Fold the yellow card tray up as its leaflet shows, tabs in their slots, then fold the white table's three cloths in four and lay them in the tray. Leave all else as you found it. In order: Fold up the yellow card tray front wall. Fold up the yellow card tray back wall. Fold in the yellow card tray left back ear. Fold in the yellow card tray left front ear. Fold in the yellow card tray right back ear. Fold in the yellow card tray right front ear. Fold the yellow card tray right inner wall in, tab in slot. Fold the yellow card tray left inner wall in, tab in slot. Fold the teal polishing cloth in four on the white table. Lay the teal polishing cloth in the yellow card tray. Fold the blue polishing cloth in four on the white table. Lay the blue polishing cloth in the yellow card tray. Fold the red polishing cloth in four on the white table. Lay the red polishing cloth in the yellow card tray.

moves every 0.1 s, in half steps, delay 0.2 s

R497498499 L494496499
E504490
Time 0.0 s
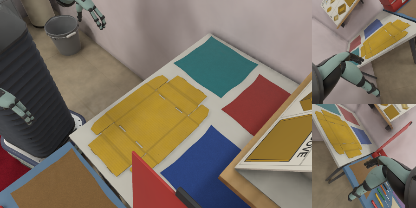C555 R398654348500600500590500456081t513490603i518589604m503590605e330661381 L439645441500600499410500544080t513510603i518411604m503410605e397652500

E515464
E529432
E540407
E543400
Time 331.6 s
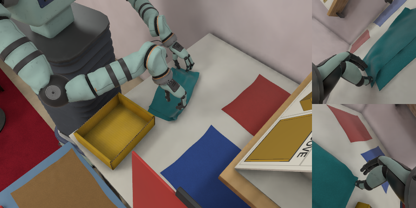C555 R515678376491599505585511449028t512519604i518560606m504559606e428637355 L527694432517598489416521551027t513480604i517441606m504440605e468657516

hold
hold
hold
R493500504499486498500 L497488499503504501500t500505500i500498500m500499500
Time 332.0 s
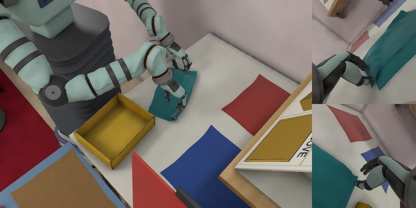C555 R515678376491599505585511449028t512519604i518560606m504559606e428637355 L525694432517598489416520550027t513480604i517441606m504440605e466657517

R490500510501472497500m500501500 L497478499504508503500t500506500m500498500
R489500513501468497500 L499474498503508505500t500504500i500497500m500497500
R489500513501468497500t500499500 L499474498503510505500t500501500
R488500511501468497500 L501480490504518503500t500499500
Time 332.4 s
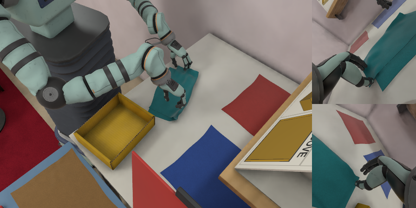C555 R514678377491600504592510461028t512519604i518560606m504560606e427637353 L525691432515598490418518554033t513485605i517439606m504439606e468657517

R489500513502468499500i500501500 L503488485504524503500
R491502512502468499500 L504490482504526503500
R490500510503468496500t501499500 L503492480503526501500t500499500
R488500511503468496500 L503492480503528501500
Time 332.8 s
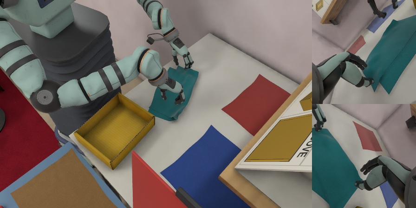C555 R512679380492600502598508485029t512519604i518560606m504560606e424637350 L525688430511599491426514566035t513485605i517437606m504437606e475653518

R489500513501468497500m500501500 L503492480504528503500
R489500513501468497500 L503492480504528503500
R491500512502468499500i500501500 L504492482503528501500
R491502512502468499500 L503490480503526501500
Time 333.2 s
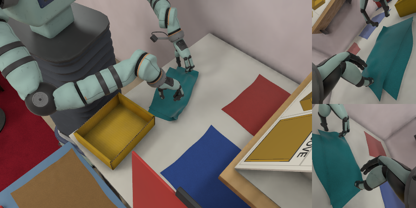C555 R511679383494600501599506510030t513518604i518561606m503561606e422636347 L527687425509599492441512580034t513484605i517437606m504437606e483647518

R489502513501468497500t500499500 L503492480504526503500
R488500511501468497500 L501492481504528503500
R488500511501468497500 L503490480501528502500
R489500513501468497500 L503490480501526502500
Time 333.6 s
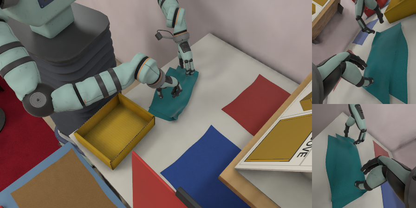C555 R509680386495600500594504534031t513518604i518562606m503561606e422635345 L528686421506600493459509591034t513484605i517437606m504437606e491641515

R489500513502468499500m500501500 L501490481503526501500
R490500510502468499500 L503490480503528501500
R488500511501468497500t500499500i500501500 L503492480504528503500
R489502513503468496500 L501492481504526503500
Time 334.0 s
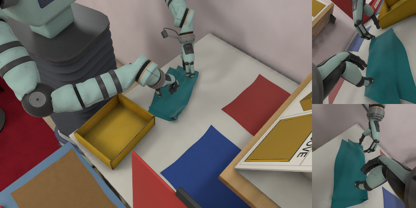C555 R508681389497600499583503556032t513517604i518562606m503562606e422633344 L529684417504600493479507597034t513484605i517437606m504437606e498635512

R489502513501468497500 L501492481504526500500
R489500513501468497500 L500490479503528501500
R491500512502468499500 L500492479504528503500
R495504516502474499500 L503492480505526502500
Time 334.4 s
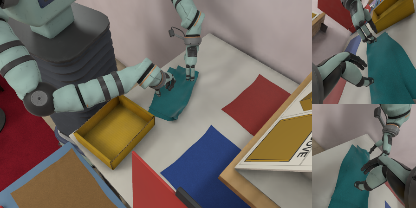C555 R506681391499600499566501575033t513516604i518562606m503562606e423633345 L531683413502600496499504600034t513484605i517437606m504437606e502631505

R502510520500480500500 L501492481503526501500
R504512520500484500500 L494500476502522499500
R505512522500484500500 L489510472502516499500
R504512523500484500500 L484514470502512499500
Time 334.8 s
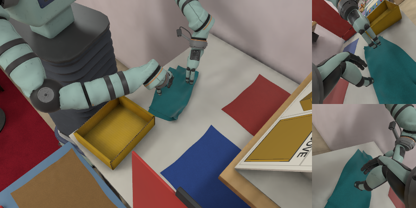C555 R506683395500600500551500586033t513516604i518563606m503562606e426633347 L531682408500600498520502598034t513484605i517437606m504437606e504629497

R503512521500484500500 L484512470502514499500
R504510520499484498500 L484512470502514499500
R504510520499486498500 L485512472502512499500
R502512515500492500500 L489512481502508499500
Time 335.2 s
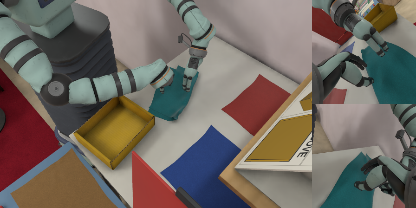C555 R508687400500600500540500592033t513516604i518563606m503562606e431633353 L529686402499600499531501595034t513484605i517437606m504437606e504629488

R500512512 L491512489
R499512510 L493512492
R498510508 L492512493
R497506504 L494506497
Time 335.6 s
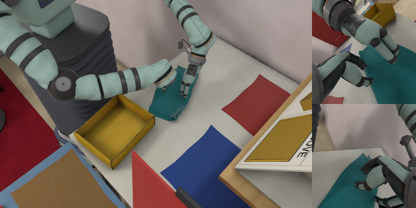C555 R509690404500600500535500594033t513516604i518563606m503562606e434634358 L528690398499600500535500594034t513484605i517437606m504437606e502630481

R496500500
L496496500
hold
hold
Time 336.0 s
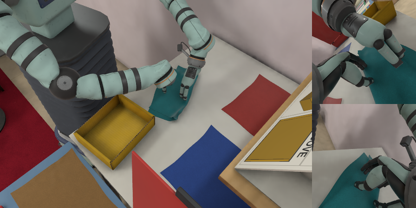C555 R510691404500600500535500594033t513516604i518563606m503562606e434634359 L527691397500600500535500594034t513484605i517437606m504437606e501631479

hold
R491488487 L498488513499492498500t500499500i500501500m500502500
R484482475 L498482526499486498500t500497500i500503500m500503500
R480480472 L497480531500484500500t500492499i500506499m500503499
R480478472 L497478531500484500500t500498500i500503500m500502500
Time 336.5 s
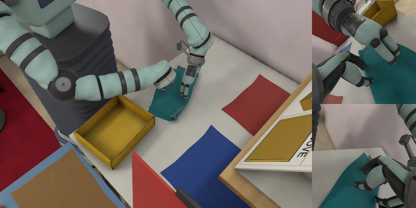C555 R509690403500600500535500594033t513516604i518563606m503562606e434634358 L528690399500600500531500595033t513484605i517438606m504438606e502631481

R480480472 L496480530500486500500t500495499i500504499m500503499
R481480469 L498482529501484502500t501487497i500509498m500506499
R481480469500504500500 L498488526501478502500t500501500i500499500m500501500
R479478470500510500500 L496494523500470500500
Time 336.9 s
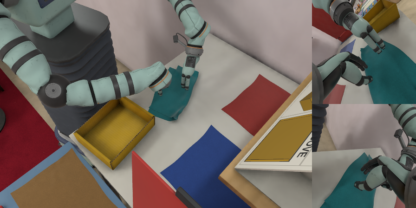C555 R505686397500600500535500594033t513516604i518563606m503562606e430633352 L528686406500600500520500598023t513478604i517443605m504442605e503630492

R479478470500512500500 L496496523500468500500
R479478470500512500500 L496498523500468500500
R479480470500512500500 L496498523499468498500
R479480470501512502500 L496498523499468498500
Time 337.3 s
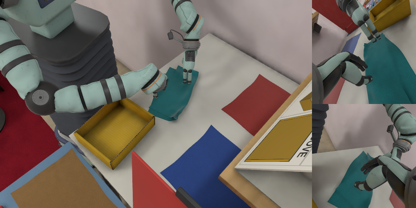C555 R502682390500600500542500591033t513516604i518563606m503562606e424632345 L528685411500600500497500600024t513479604i517442605m504442605e503630501

R481478469501512502500 L496498523500468500500
R482480471500510500500 L495498521500468500500
R486488483500506500500 L495498521500468500500
L496498523500466500500
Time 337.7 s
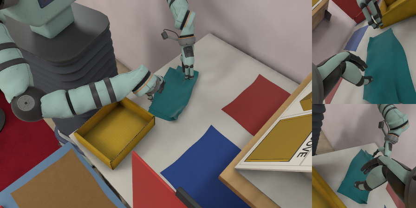C555 R498677383500600500550500587033t513516604i518563606m503562606e418630339 L528685416501600499473501596025t513480604i517441605m504442605e501632508

R497498499 L496498523500466500500
L496498523500468500500
L496498523499468498500
L496498523499468498500e487510509
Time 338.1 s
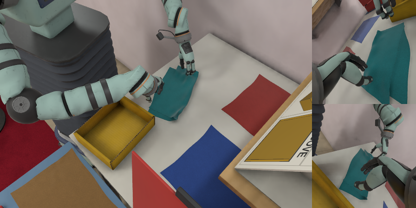C555 R497676382500600500552500586033t513516604i518563606m503562606e417630337 L528685421500600499449501586025t513480604i517441605m504442605e497636512

L495498521500468500500
L497498520502468499500
L498500522502468499500
L495500521500470500500
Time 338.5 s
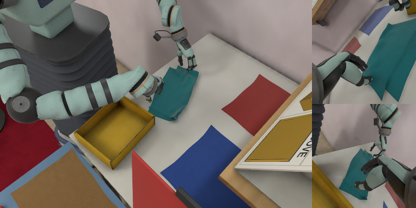C555 R497676382500600500551500586033t513516604i518563606m503562606e417630337 L528685426501600498429502571025t513480604i517441605m504442605e493639515

L495506516500476500500
L494514510502482499500
L493520508502486499500
L494520510500488500500
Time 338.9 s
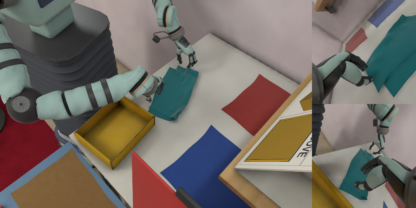C555 R497676382500600500551500586033t513516604i518563606m503562606e417630337 L528686430501600499416502555025t513480604i517441605m504442605e489643516

L494520510500486500500
L496516509499488498500
L496510505501492497500
hold
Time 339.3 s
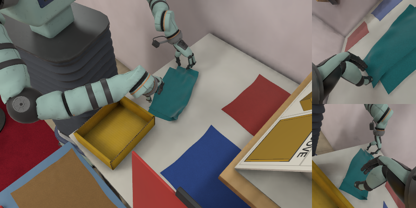C555 R497676382500600500551500586033t513516604i518563606m503562606e417630337 L527691432501600499411502546025t513480604i517441605m504442605e485646516

L497498499
hold
hold
L496500497
L496504497
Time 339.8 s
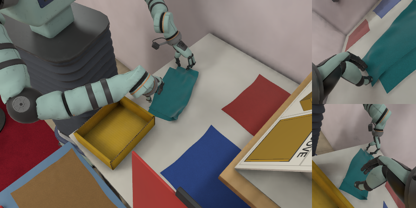C555 R497676382500600500551500586033t513516604i518563606m503562606e417630337 L528692433502600499410502544025t513480604i517441605m504442605e484648516

L496506497
L496508497
L496506497
L496502500
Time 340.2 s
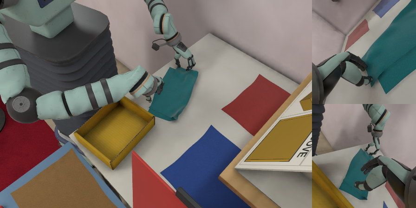C555 R497676382500600500551500586033t513516604i518563606m503562606e417630337 L527694433502600499410502544025t513480604i517441605m504442605e483648515

L496502500
L497502499
hold
hold
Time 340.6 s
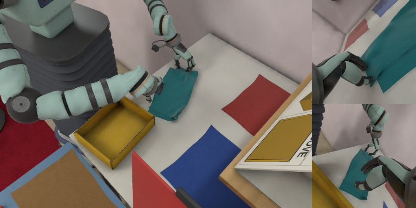C555 R497676382500600500551500586033t513516604i518563606m503562606e417630337 L527695433502600499410502544025t513480604i517441605m504442605e483648515

Lt500496500i500503500m500501500
Lt501483495i500511497m500506498
Lt503470488i499520493m500511496
Lt505465482i499523490m500513495
Lt504476486i500517492m500510496
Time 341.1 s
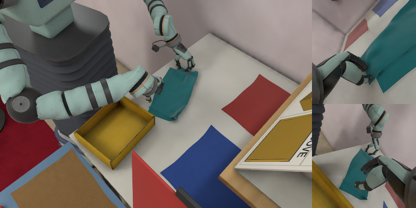C555 R497676382500600500551500586033t513516604i518563606m503562606e417630337 L527695433502600499410502544011t513470602i517448604m504445604e483648515

L496498500t503477487i499517492m500508497
L496498500499500498500t503476486i498519491m500508497
Li500520491m501508498
Lt504475485i499521490m501509497
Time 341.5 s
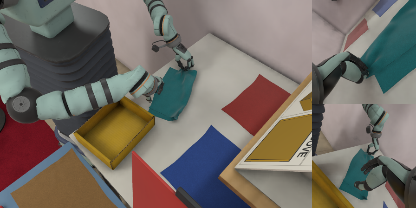C555 R497676382500600500551500586033t513516604i518563606m503562606e417630337 L527695433502600499410503544000t513463600i517451603m503452602e483648515

Lt504474484i498522489m501510496
Li498523489m500511496
Lt503473483m500510495
L497500499499500498500m500510495
Lt504471482i498524487m501511494
Lm501511495
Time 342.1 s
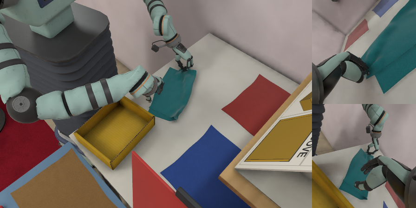C555 R497676382500600500551500586033t513516604i518563606m503562606e417630337 L527695433503600498410503544000t514463601i518452604m503454604e483648515

hold
Li498525487
Lt504470481
Lm502510494
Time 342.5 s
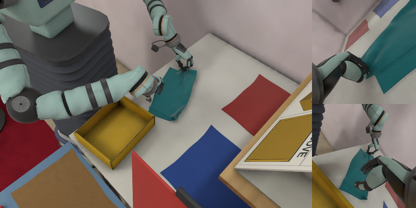C555 R497676382500600500551500586033t513516604i518563606m503562606e417630337 L527695433504600498410504543000t514463601i518452605m502455604e483648515

Li498526486
Lm502511494
hold
L497500499
L496494497
L496488497
L498484496t504469480
L498482496
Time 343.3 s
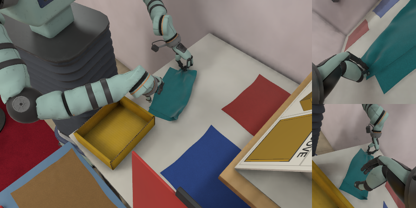C555 R497676382500600500551500586033t513516604i518563606m503562606e417630337 L527695432503600498410504544000t514463602i518451605m501457604e483648515

L498480496i498527485
L500480496
L502478495
L500474491
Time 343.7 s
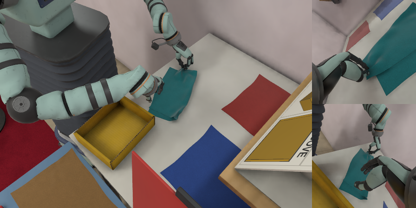C555 R497676382500600500551500586033t513516604i518563606m503562606e417630337 L527691432503600498410504544000t514463602i518451605m501457604e483648515

L499472489e518488495
L499470489
L500470491
L500472491
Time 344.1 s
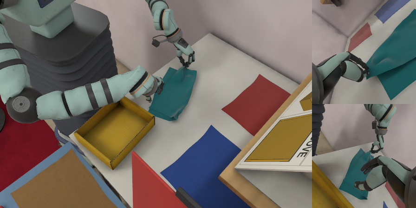C555 R497676382500600500551500586033t513516604i518563606m503562606e417630337 L528686430503600498410504544000t514463602i518451605m501457604e485647514

L499474489
L496474489501498502500
L497474490502496504500
L497476490502494504500
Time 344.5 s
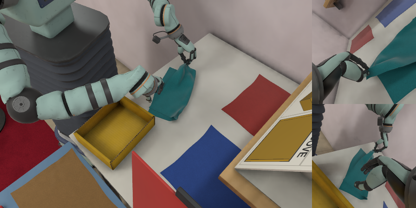C555 R497676382500600500551500586033t513516604i518563606m503562606e417630337 L529681428503600498410504544000t514463602i518451605m501457604e487646511

L496476489502494504500
L497476490
L496484493501498502500
L496494497
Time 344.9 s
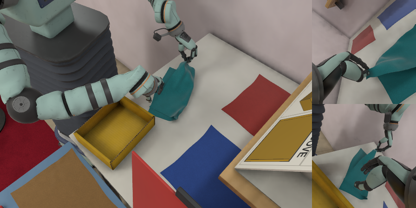C555 R497676382500600500551500586033t513516604i518563606m503562606e417630337 L529676426501600499408501540000t514463602i518451605m501457604e488646507

hold
hold
L487502501501498497500
L477506499501494497500
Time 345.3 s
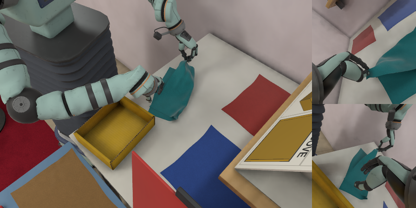C555 R497676382500600500551500586033t513516604i518563606m503562606e417630337 L529674426500600500408500539000t514463602i518451605m501457604e489646506

L474508498498494496500
L472510499498494496500
L473510501499494498500
L475510500501494497500
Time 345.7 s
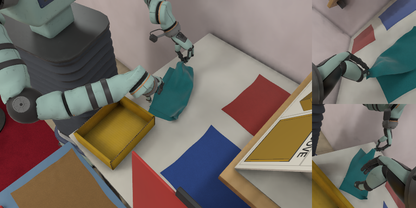C555 R497676382500600500551500586033t513516604i518563606m503562606e417630337 L525676426502600499407502536000t514463602i518451605m501457604e486648506

L478510501501496497500
L479514503499498498500
L480516504499498498500
L481514506501498497500e498500513
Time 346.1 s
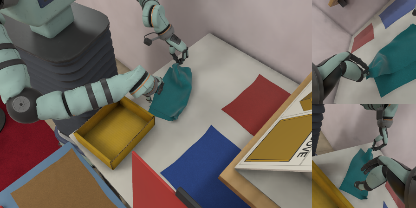C555 R497676382500600500551500586033t513516604i518563606m503562606e417630337 L520679426504600499405504532000t514463602i518451605m501457604e482651506

L481514506501498497500e501500513
L481514506499498498500
L481514506499498498500
L482516505499498498500
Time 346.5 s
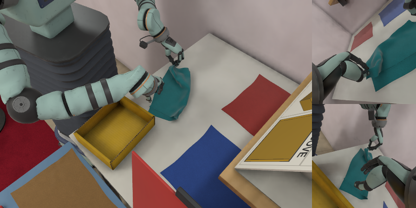C555 R497677382499600500551500586033t513516604i518563606m503562606e417630337 L517682427505600498405506530000t514463602i518451605m501457604e480653508

L486516503499498498500
L491516505
L491516505
L491516505
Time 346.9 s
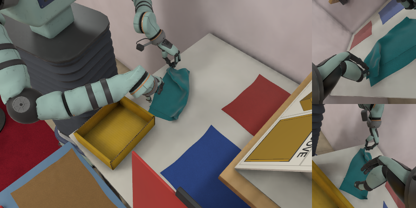C555 R497676382500600500551500586033t513516604i518563606m503562606e417630337 L514686429507600498405507529000t514463602i518451605m501457604e477654510

L494516506
L494516506
L491516505
L491514505
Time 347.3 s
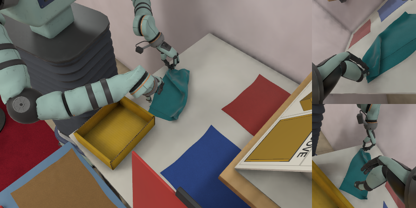C555 R497676382500600500551500586033t513516604i518563606m503562606e417630337 L513690430507600498405507529000t514463602i518451605m501457604e476654511

L495508503
hold
hold
hold
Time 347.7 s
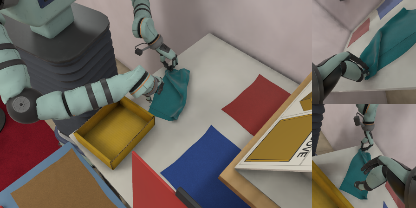C555 R497676382500600500551500586033t513516604i518563606m503562606e417630337 L512693431507600498405507529000t514463602i518451605m501457604e475655513

R496496497500508500500 L504484495501502502500
R496496497500518500500i500499500 L513470491502502504500e527486492
R496496497502520499500 L515466490502502504500
R496496497501520497500t500501500m500499500 L517464489502502504500
R496496497499520498500 L517464489502502504500
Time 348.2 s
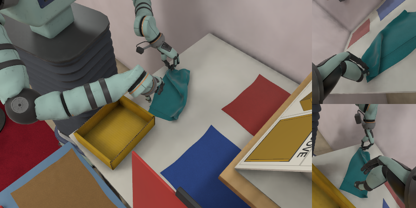C555 R497676382499600500557501582033t513516604i518562606m503562606e416630337 L514690430505600498405506530000t514463602i518451605m501457604e477654512

R494496497500520500500i500499500 L515466490502502504500
R495496498500520500500 L515466490500502504500
R496496497500520500500i500499500m500499500 L517466489500502504500
R496496497500520500500t500501500 L523476487502502504500
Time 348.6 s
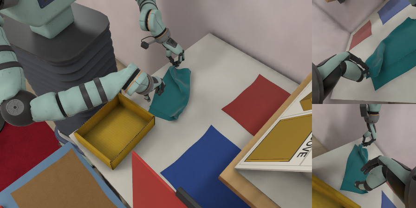C555 R497676381500600500569500572032t513517604i518561606m503561606e413630335 L518683428502600499405502532000t514463602i518451605m501457604e480652508

R496496497500520500500t500501500i500499500 L530482484502502504500
R496496497500520500500 L533484482502502504500e535474481
R495496496500520500500m500499500 L534486483502502504500
R495496496500520500500t500501500 L532486484502502504500
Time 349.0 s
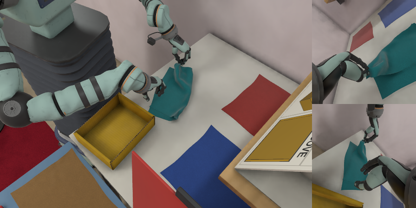C555 R497675381500600500579500561030t513518604i518560606m503561606e411631335 L524678425499600500406499533000t514463602i518451605m501457604e485650504

R496496497499520498500t499500500i500499500 L532486483500504504500
R496496497499518498500t500501500 L532486483500504504500
R495496498500518500500m500499500 L532488484502502504500
R495496498500520500500t500501500 L530500484502500504500
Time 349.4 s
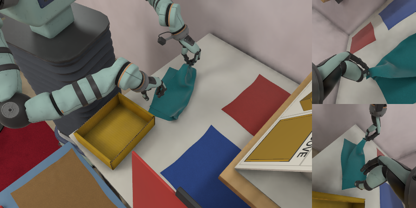C555 R496675380500600500588500548029t513518604i518560606m504560606e409632335 L532675421495600502406495535000t514463602i518451605m501457604e491645499

R496496497500520500500i500499500 L528516485503500505500
R496496497500520500500t500501500 L528522485503500505500
R496496497500520500500 L528522485500500504500
R496498497499518498500t500501500 L527522487500500504500
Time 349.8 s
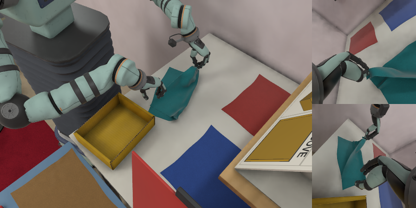C555 R496674380499600500594501534027t513519604i518559606m504559605e408633336 L539676418491600504407490536000t514463602i518451605m501457604e494641494

R497500499499518498500 L527520487503500505500
R497500499502518499500 L526522486503500505500
R497498499502518499500 L524520485500500504500t504470481
R499498498499518498500 L516510491501500502500t503477488i498522490m503507497
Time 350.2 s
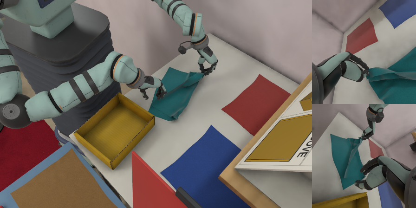C555 R496674379500600500598500520026t513520604i518558606m504559605e408636337 L546682415486599505408485536000t514463602i518451605m501457604e497639488

R497500499497518499500 Lt500494498i499509497m502500500
R497502499500518500500 L497496499t499509502i500499499m501493501
R497500499500518500500 L497496499t498508502i499500499m501495500
R497500499500518500500 Lt498514502i500494500m501490500
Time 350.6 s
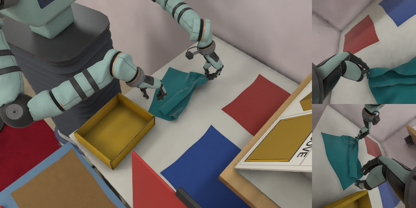C555 R497674379500600500600500506026t513520604i518558606m504559605e408638339 L550685413484598506408483535000t514463602i518451606m503455605e498636484

R497500499500518500500 L497498499t499506501i500497500m500496500
R499500498499518498500 L499498498t500508500i500493500m500493500
R497500499499518498500 Lt500502500i500497500m500499500
R497500499500518500500 L497496499t500507500i500492500m500494500
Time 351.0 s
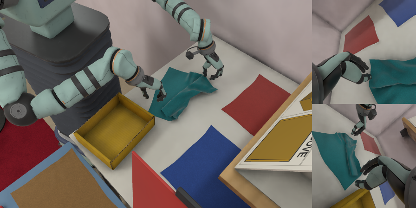C555 R497675379500600500600500492026t513520604i518558606m504559605e408640342 L551685413484599506408483535015t512474604i518448605m504446605e498636483

R497500499500518500500 L496494502t500503500i500497500m500498500
R497500499499518498500 L488484507498500496500t500504500i500497500m500496500
R499500498499518498500e518504515 L480472513496500493500t500501500m500499500
R497500499500518500500 L476468515498500492500
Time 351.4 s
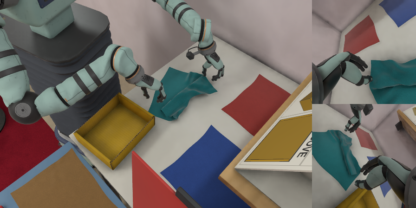C555 R497675379500600500598500478026t513520604i518558606m504559605e409643345 L551685412484599506408483535025t512480604i518441605m503442605e498636483

R497498499500518500500 L476468515498500492500t500499500i500499500
R499500498499518498500 L475468514496500493500i500501500m500501500
R499500498499518498500 L475470516496500493500
R496500497500518500500 L467486518499500494500e496506530
